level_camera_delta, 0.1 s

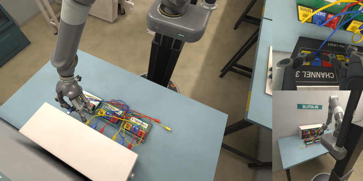R -326 713 282, -13 88 -46, 95 -2 -31, 11, tips 0 -19 157, 30 94 177, 0 15 161, -30 93 176. Base. Camera 839, 1 87 49, 100 -1 0

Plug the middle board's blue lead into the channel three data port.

R498501494500500500489t500507496i500499500m500490495r500500500 B500500500
